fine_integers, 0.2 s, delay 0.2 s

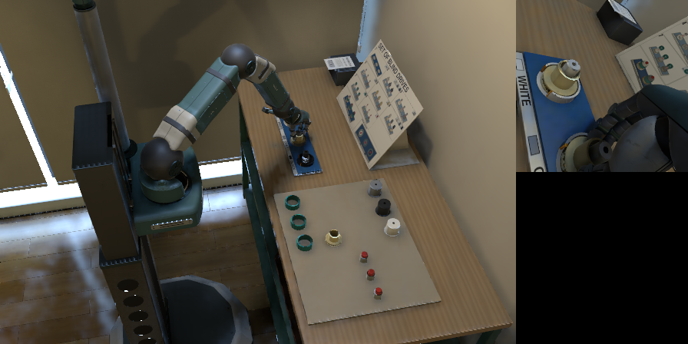R 548 392 48, 0 0 -100, 79 61 0, 26, tips 15 25 125, 24 65 126, 6 67 125. Base. Camera 120 -1072 1434, 13 68 -72, 98 -20 -1
54789,39243,4841,13883,28166,-6,2570,1476,2535,12468,2407,6529,12586,620,6680,12509,0,0,0

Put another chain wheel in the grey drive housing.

54745,39194,6197,13894,28141,-16,3786,1494,1752,12438,2416,7444,12553,618,7515,12513,0,0,0
